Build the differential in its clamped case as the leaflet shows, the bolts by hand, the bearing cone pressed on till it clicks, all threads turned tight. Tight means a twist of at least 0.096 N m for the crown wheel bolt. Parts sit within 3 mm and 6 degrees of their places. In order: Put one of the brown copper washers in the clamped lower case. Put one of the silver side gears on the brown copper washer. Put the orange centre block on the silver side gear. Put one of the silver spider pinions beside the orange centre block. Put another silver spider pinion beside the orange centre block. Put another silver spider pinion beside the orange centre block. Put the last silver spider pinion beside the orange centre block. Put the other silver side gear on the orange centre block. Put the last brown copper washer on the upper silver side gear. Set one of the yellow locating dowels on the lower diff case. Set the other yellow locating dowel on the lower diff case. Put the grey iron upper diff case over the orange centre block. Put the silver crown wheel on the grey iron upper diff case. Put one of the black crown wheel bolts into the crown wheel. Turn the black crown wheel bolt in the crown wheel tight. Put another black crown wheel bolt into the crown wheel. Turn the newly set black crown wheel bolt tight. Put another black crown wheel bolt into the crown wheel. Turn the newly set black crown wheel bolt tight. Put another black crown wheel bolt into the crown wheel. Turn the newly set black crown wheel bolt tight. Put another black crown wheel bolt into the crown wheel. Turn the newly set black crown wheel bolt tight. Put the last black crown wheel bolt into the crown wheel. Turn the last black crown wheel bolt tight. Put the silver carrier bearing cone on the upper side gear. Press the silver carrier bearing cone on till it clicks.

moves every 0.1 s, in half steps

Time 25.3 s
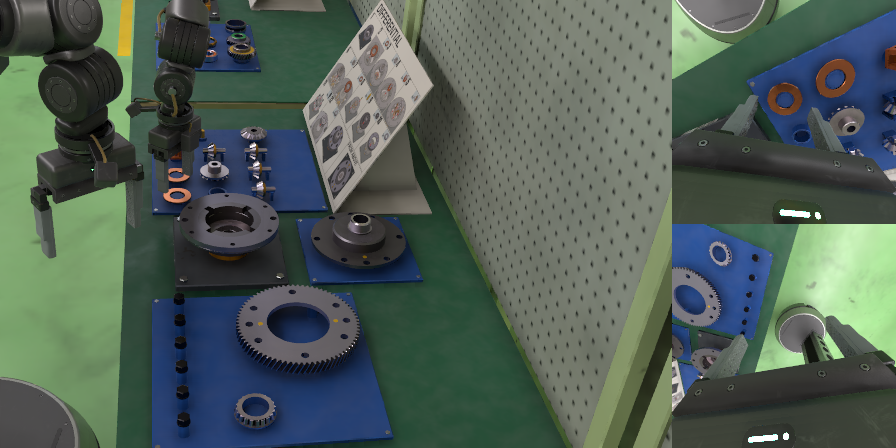C533 R436668495500600500425500434110e393581453 L442732638500600500547500588070e443629689

hold
L500500500
hold
hold
hold
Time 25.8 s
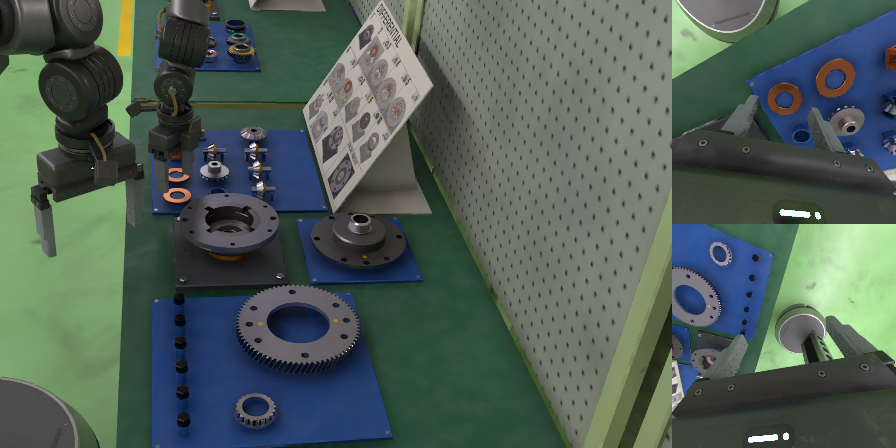C533 R436668495500600500425500434110e393581454 L442732638500600500547500588070e443629689

hold
hold
R500500500 L500502500
L503520500
L504540502
